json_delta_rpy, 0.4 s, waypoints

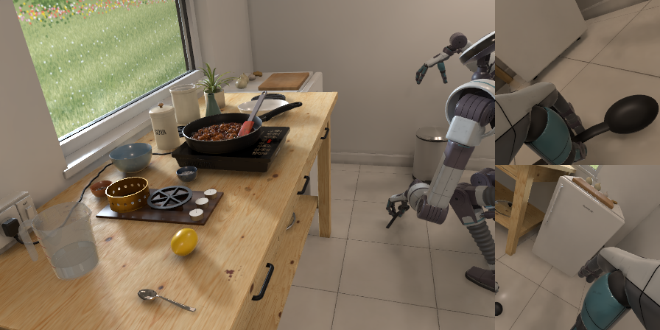R 681 -367 814, 0 0 -100, 82 57 0, 119, tips 21 -14 152, 30 130 154, 6 130 155. L 612 -11 80, 0 1 -100, -97 -25 0, 13, tips 21 -39 153, 30 -71 155, 5 -73 154. Base. Camera -575 1815 1461, 76 -49 -43, -58 -81 -10

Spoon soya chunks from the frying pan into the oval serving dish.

{"right": {"position": {"x": -2.2, "y": 0.2, "z": 105.3}, "rotation": {"roll": 0.0, "pitch": -0.4, "yaw": 0.0}, "thumb": {"thumb_x": -0.1, "thumb_y": 0.1, "thumb_z": 0.0}, "index": {"index_x": 0.1, "index_y": -0.1, "index_z": 0.0}, "middle": {"middle_x": -0.1, "middle_y": 0.0, "middle_z": 0.0}}, "left": {"position": {"x": 4.1, "y": 0.2, "z": 113.1}, "rotation": {"roll": 0.1, "pitch": -0.3, "yaw": -0.1}, "grip": 0.00, "thumb": {"thumb_x": 2.1, "thumb_y": -15.8, "thumb_z": -4.8}, "index": {"index_x": -0.8, "index_y": 12.0, "index_z": -4.8}, "middle": {"middle_x": 0.3, "middle_y": 3.7, "middle_z": -1.5}}, "base": {"forward": -0.1, "left": 0.0, "turn_left": 0.0}}
